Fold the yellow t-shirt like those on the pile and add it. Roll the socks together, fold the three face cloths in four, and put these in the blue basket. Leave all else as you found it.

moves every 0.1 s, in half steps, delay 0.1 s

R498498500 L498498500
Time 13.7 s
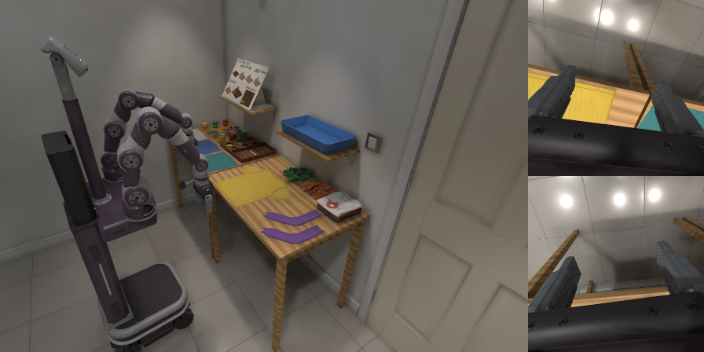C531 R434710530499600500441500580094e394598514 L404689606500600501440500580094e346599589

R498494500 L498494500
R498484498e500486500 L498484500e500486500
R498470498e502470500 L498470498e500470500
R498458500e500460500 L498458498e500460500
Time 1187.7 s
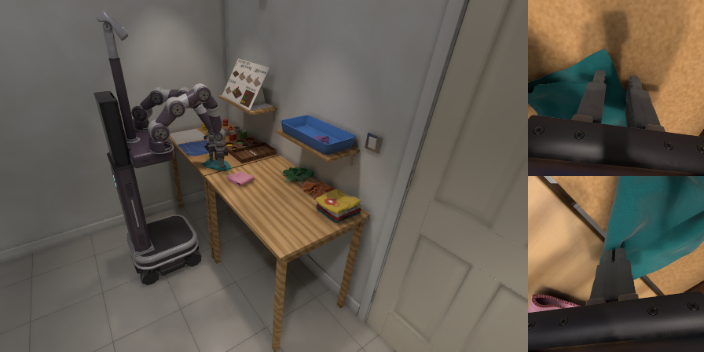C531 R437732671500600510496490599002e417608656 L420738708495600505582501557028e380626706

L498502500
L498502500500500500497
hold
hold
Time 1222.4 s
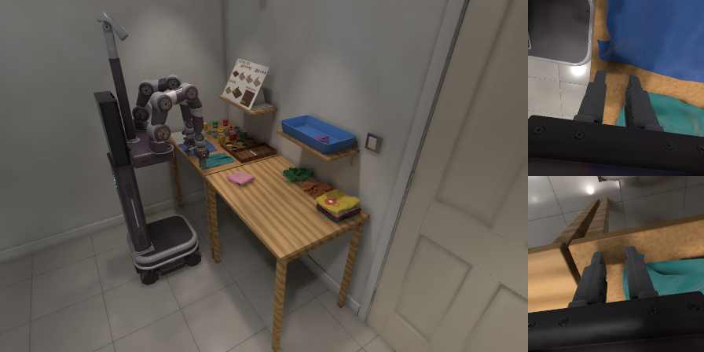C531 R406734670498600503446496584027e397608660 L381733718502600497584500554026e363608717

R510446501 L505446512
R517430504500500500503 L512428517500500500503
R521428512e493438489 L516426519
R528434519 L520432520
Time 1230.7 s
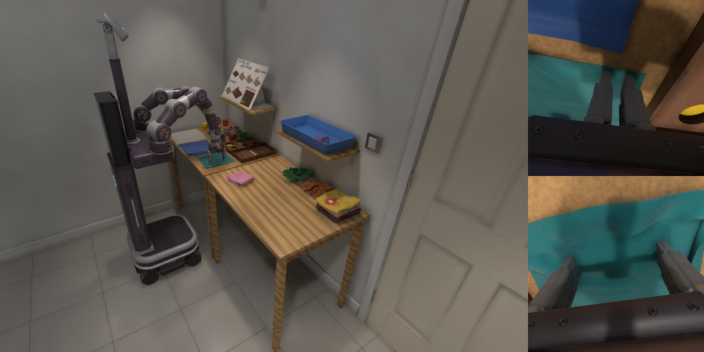C531 R426739700500600500416500446094e406618679 L427738738513597480585500553014e377631733

R516500474
R517498470
R519498468
R519498470
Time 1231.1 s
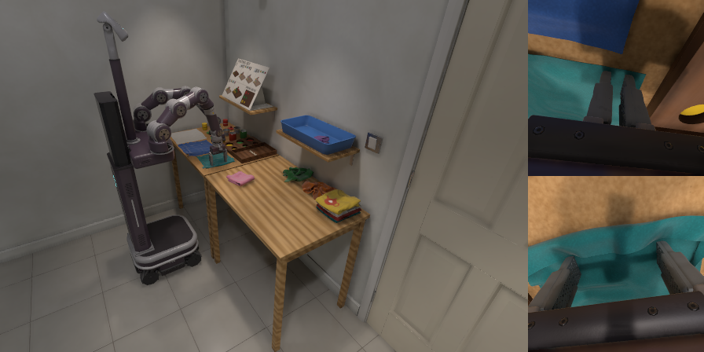C531 R429739694500600500416500446094e409618676 L427738738513597480585500553014e377631733

R519498470
R517498470
R517498470
R517500468
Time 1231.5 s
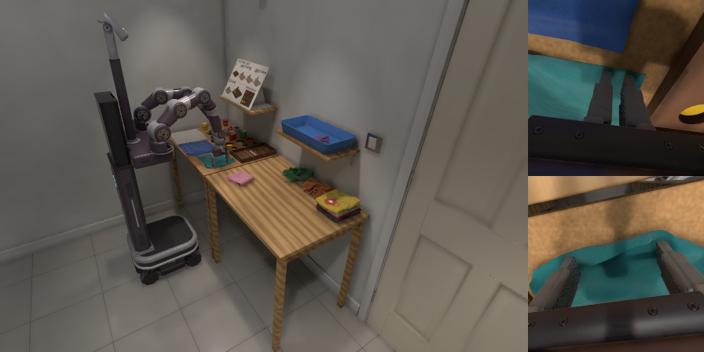C531 R433739688500600500416500446094e413617671 L427738738513597480585500553014e377631733

R517500468
R519498470
R519496470
R515494472
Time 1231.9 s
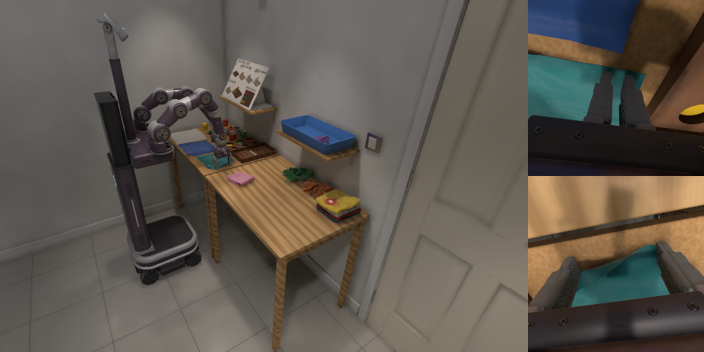C531 R438739681500600500416500446094e416617667 L427738738513597480585500553014e377631733

R512490477
R505480485
R499470492
R496470496
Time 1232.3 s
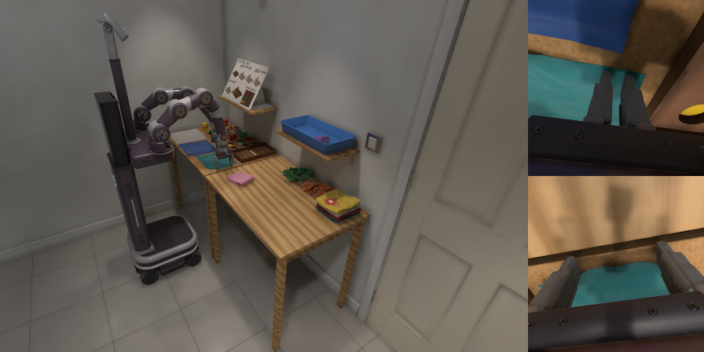C531 R440737676500600500416500446094e418615663 L427738738513597480585500553014e377631733

R496478498
R496488498
hold
R498498500
